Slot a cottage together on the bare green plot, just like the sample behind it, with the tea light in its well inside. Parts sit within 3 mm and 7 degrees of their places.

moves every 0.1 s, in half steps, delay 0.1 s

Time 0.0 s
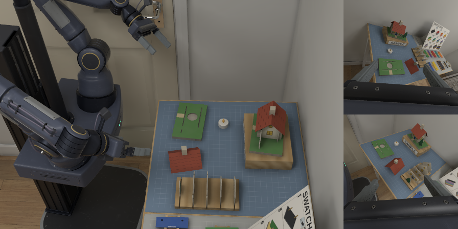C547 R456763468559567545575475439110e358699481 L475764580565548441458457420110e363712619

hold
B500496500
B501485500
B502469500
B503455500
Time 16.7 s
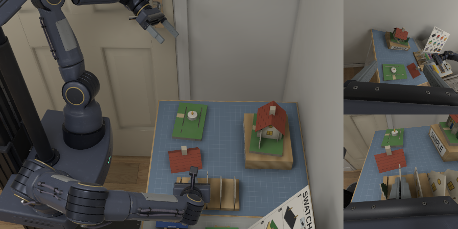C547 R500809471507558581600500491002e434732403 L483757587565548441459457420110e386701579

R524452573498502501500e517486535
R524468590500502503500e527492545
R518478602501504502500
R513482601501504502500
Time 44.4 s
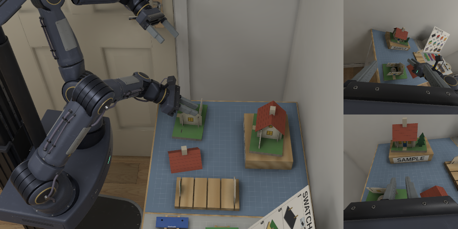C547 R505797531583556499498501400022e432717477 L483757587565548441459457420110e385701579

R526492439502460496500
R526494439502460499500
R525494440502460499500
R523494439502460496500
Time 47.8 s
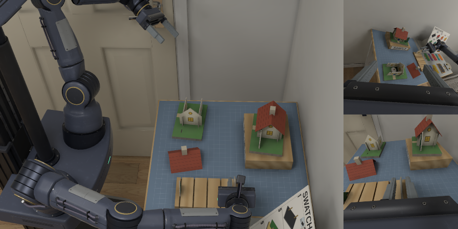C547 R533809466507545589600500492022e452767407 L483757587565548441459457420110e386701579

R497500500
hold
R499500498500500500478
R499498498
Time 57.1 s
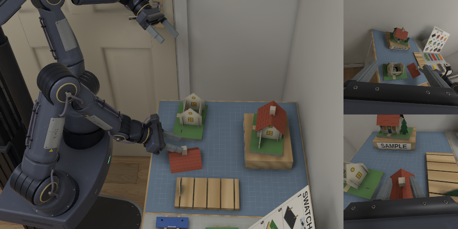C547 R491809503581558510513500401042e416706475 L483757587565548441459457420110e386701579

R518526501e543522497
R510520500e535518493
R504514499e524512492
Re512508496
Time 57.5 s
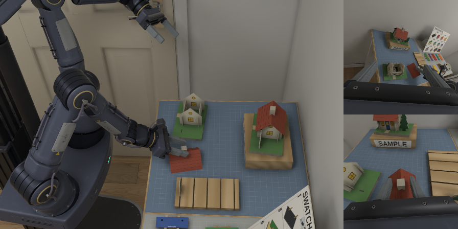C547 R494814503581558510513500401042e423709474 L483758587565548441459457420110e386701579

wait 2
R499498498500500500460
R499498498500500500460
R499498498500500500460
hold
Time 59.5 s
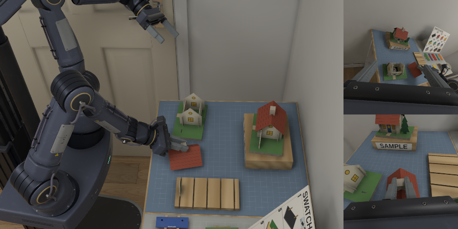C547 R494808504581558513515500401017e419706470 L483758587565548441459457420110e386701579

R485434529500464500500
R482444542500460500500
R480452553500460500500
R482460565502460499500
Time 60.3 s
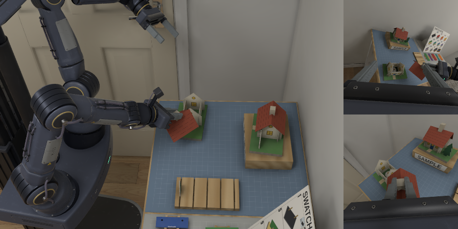C547 R489788526561558554567499426017e417702450 L483757587565548441459457420110e386701579

R508496569503460500500
R514500567503460500500
R522504564502460499500
R526508563500460500500
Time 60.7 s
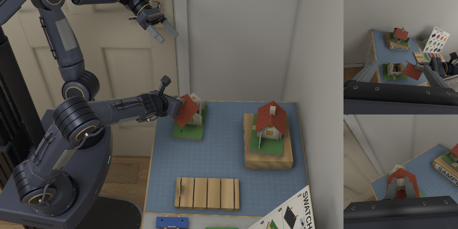C547 R491788540545558568583500445017e428709446 L483757587565548441459457420110e386701579

R530512555500460500500e584580493
R532518544503464500500e578584496
R533526533503468500500e568584503
R523532523502478499500e549566508
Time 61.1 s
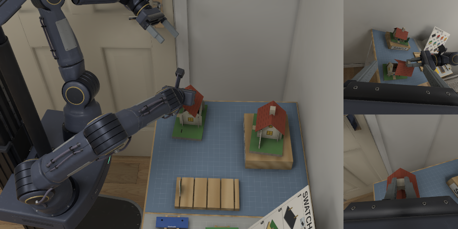C547 R497790552524558578596500471017e445724446 L483758587565548441459457420110e386701579

R514534512500488500500
R505522504
hold
hold
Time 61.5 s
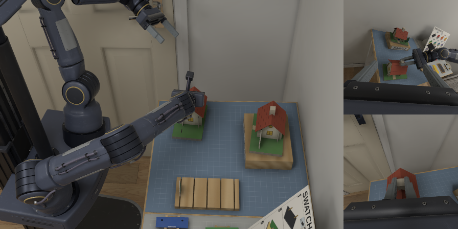C547 R501797555515558580598500482017e452734447 L483758587565548441459457420110e385701579

R496506498
R496512498
R499514498
R499510498
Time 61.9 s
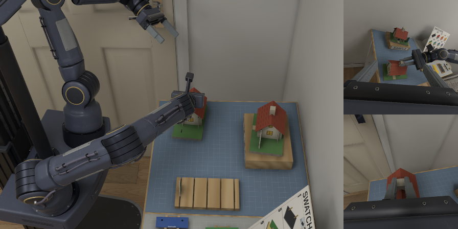C547 R501799555515558580598500481017e453735447 L483758587565548441459457420110e386701579

R499508498
R496508498
R497506500
R499504498
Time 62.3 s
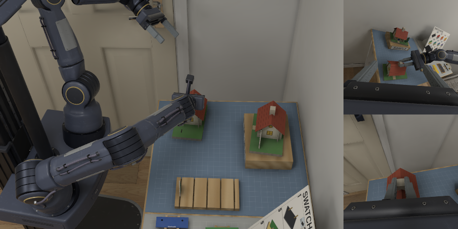C547 R501801555515558580598500481017e454736447 L483758587565548441459457420110e386701579

hold
hold
R498500497499498498517
hold
hold
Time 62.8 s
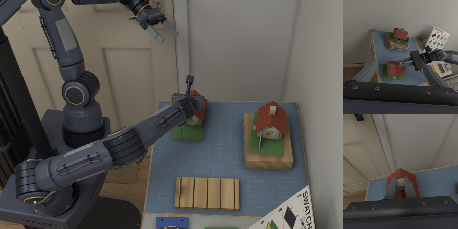C547 R501801555515558580598500482017e454737447 L483758587565548441459457420110e386701579

R499500498
hold
R497498500
hold
hold
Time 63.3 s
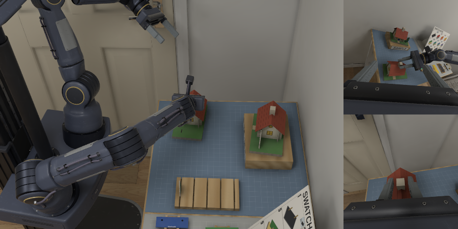C547 R501801555515558580598500482034e454737447 L483758587565548441459457420110e386701579

R497472492
R495450481500500500488
R490452455
R488472426
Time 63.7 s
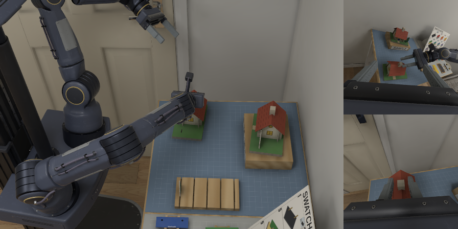C547 R501795552515558580598500482034e452734446 L483757587565548441459457420110e386701579

R485488403500498500500
R482496392500496500500e476498404
R481502391500496500500e474506404
R481504388500496500500
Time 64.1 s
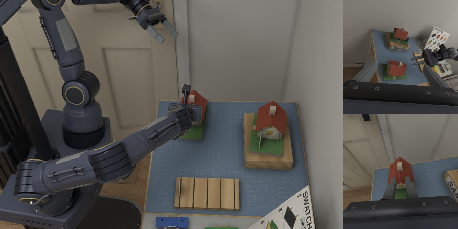C547 R498793532514558580599499483022e447730430 L483757587565548441459457420110e386701579

R481506391498494501500
R481506391498494501500
R481508391
R481510391500496500500
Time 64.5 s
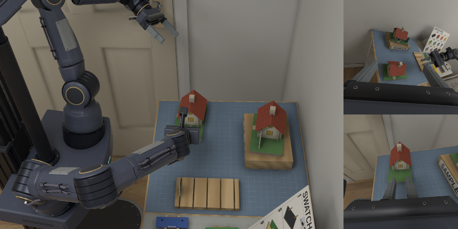C547 R494795506511559580599500486022e436731408 L483757587565548441459457420110e386701579

R481512391498494501500e456514433
R483512389498494501500
R481516388
R482520392500496500500
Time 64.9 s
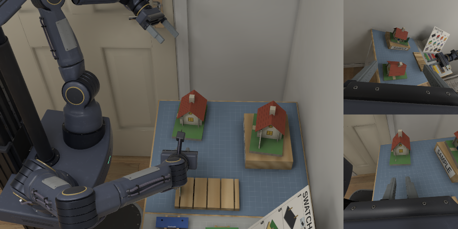C547 R491797486509559580599500489022e429732397 L483757587565548441459457420110e386701579

R482528402498496501500
R486534417498496501500
R491536446e488526474
R495536471
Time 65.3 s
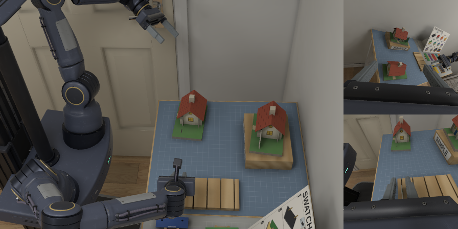C547 R488804466507560580600500491022e420737387 L483757587565548441459457420110e386701579

R497522490
hold
hold
hold
hold
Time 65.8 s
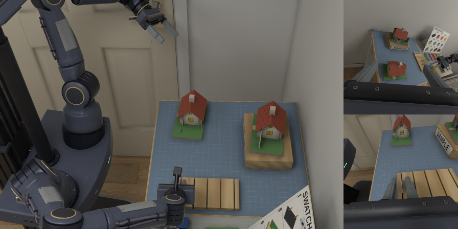C547 R488807465507560580600500492022e420739386 L483757587565548441459457420110e386701579

hold
hold
R500500500
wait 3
R499510511
R498522520
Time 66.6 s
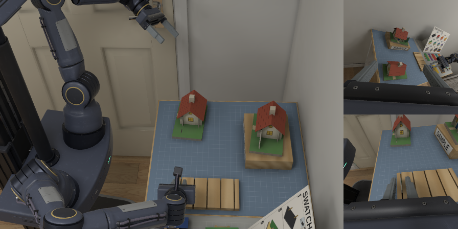C547 R488807465507560580600500492022e421739386 L483757587565548441459457420110e386701579

R499528521
R499528518
R498522514
R499514508
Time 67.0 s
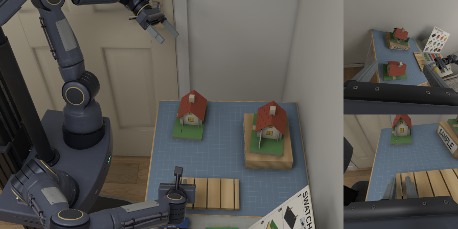C547 R488813469506560580600500492022e424742387 L483757587565548441459457420110e386701579

hold
hold
R497498500500500500478
hold
hold
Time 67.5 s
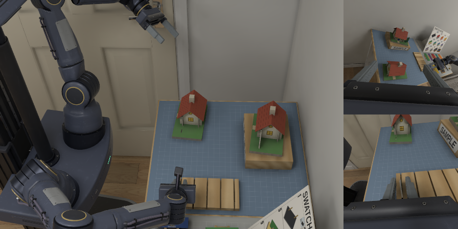C547 R488815470506560580600500492022e425743387 L483757587565548441459457420110e386701579

hold
hold
hold
hold
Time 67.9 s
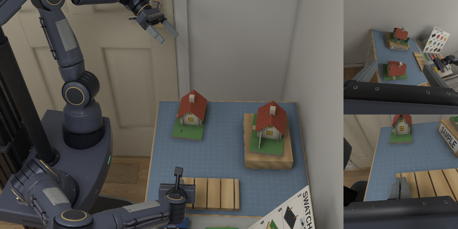C547 R488815470506560580600500492002e425743387 L483757587565548441459457420110e386701579

hold
R499478498
R499458506
R499454534502500499500
R500462568503502500500
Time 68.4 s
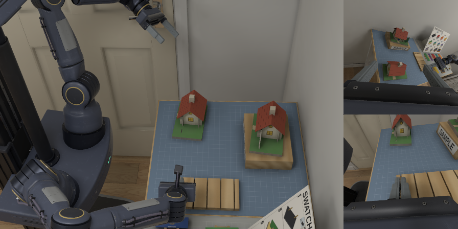C547 R488811470507560580600500491002e424740388 L483757587565548441459457420110e386701579

R502474594506504501500e533496530
R503482604507504502500e544506534
R502488610508504501500
R502490610508506501500
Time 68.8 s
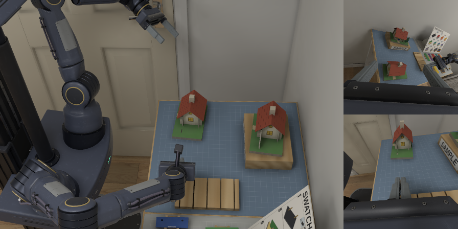C547 R489805491507557582599502490002e433738397 L483757587565548441459457420110e386701579

R501494613507506502500
R502496607507506502500
R503498609508506501500
R503502609508506501500
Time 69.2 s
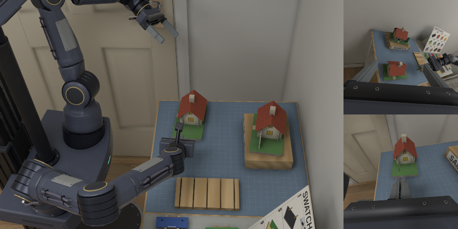C547 R490804514510552585599504486002e444740409 L483757587565548441459457420110e386701579

R504512596507504502500
R501524583507504502500
R499532551
R499534528
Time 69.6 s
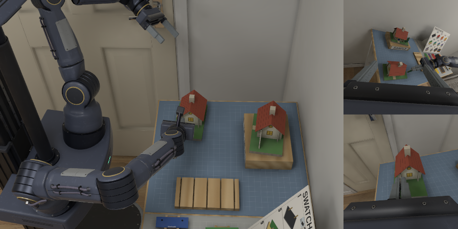C547 R490808534511549587598507484002e453746421 L483758587565548441459457420110e386701579

R501520507
R498508501
hold
hold
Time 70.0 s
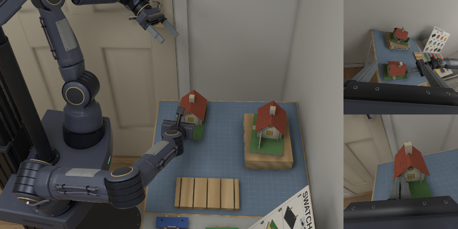C547 R491812536512548587598507483002e454748422 L483757587565548441459457420110e386701579

hold
hold
R498498497
hold
R498498497
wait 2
R499504498
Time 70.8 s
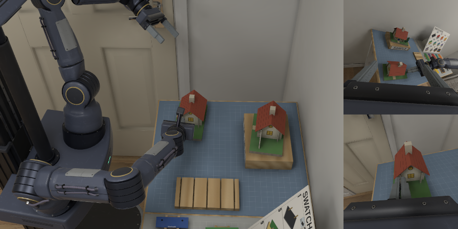C547 R491812536512548587598507483002e454748421 L483757587565548441459457420110e386701579

R499508498500502500500
R499508498
R497504500
R499502498
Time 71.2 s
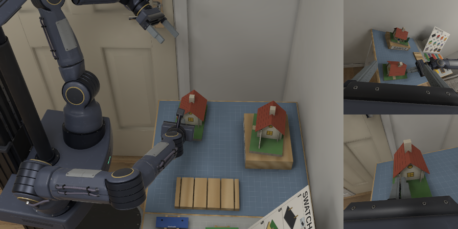C547 R491813536512548587598507482002e454749421 L483758587565548441459457420110e386701579

R500500497
R503500498502500499500
R502500496500500497500
R499500496498500497500
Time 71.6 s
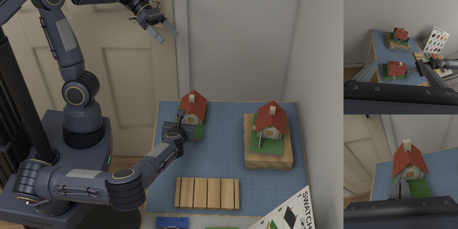C547 R491813536512548587598507482002e454750421 L483758587565548441459457420110e386701579

R496502498494500495500
R493506508482500493500
R493508511474500495500
R496502508480500498500
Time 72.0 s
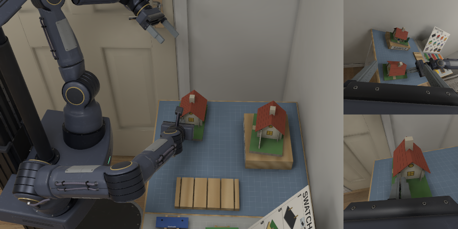C547 R491815537514557581598501482002e453741429 L483757587565548441459457420110e386701579

R497500502492500499500
hold
hold
R499498498500500500510
R497498500500500500506
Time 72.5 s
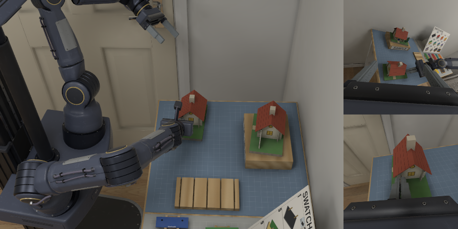C547 R491815537515560579598500482002e452738432 L483758587565548441459457420110e386701579

hold
hold
R499498498
hold
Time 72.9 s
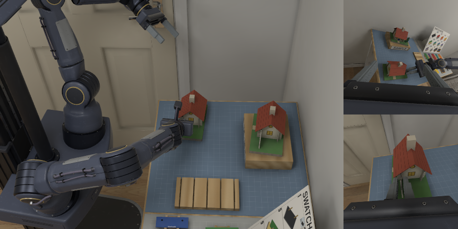C547 R490815537514560579598500482006e452738432 L483758587565548441459457420110e386701579

hold
hold
hold
R499498498500500500513
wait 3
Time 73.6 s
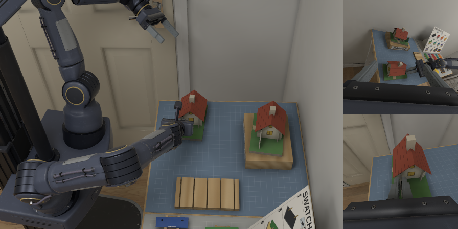C547 R491815537514560579598500482006e452738432 L483758587565548441459457420110e386701579

hold
hold
R496480495e494492492
R495448491
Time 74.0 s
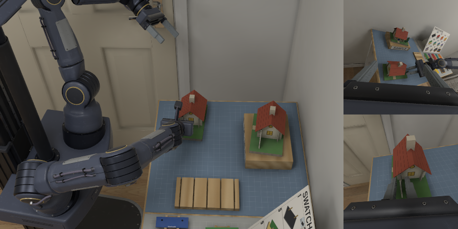C547 R491814537514560579598500482019e452737431 L483758587565548441459457420110e386701579

R485428481
R468428475
R452436464500500500540
R440444455500500500540
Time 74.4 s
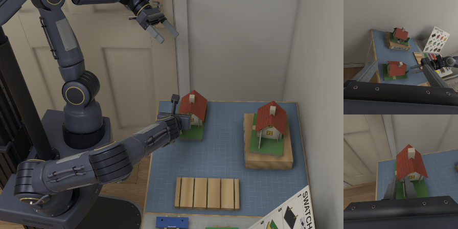C547 R486801533515560579598500482019e442726426 L483758587565548441459457420110e386701579

R432446449500500500540
R428448447500500500540
R429454451500500500528
R434460455
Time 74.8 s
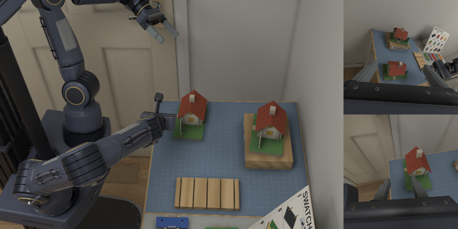C547 R473790522515560579598500481059e427716416 L483757587565548441459457420110e386701579

R446474463
R460490471
R475500481
R488502491
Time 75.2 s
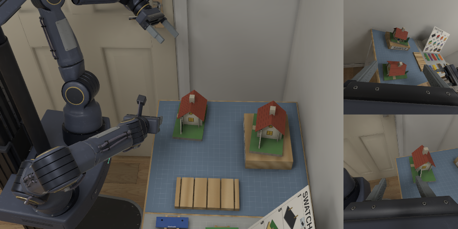C547 R463785516515560578598499481070e418712412 L483757587565548441459457420110e386701579

hold
hold
hold
hold
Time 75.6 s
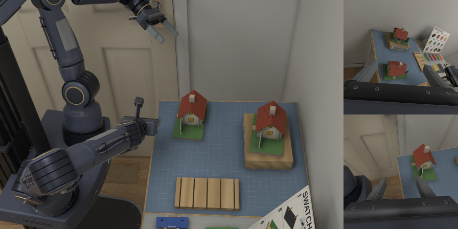C547 R462786515515560579598500481070e417713411 L483757587565548441459457420110e386701579

hold
hold
hold
hold
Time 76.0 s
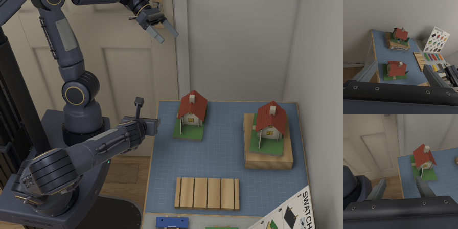C547 R462786515515560579598500482070e417713411 L483757587565548441459457420110e386701579

hold
hold
hold
hold
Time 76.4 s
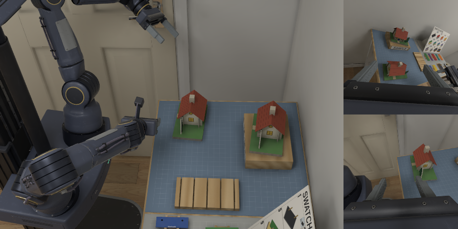C547 R462786515515560579598500482070e417713411 L483757587565548441459457420110e386701579

done
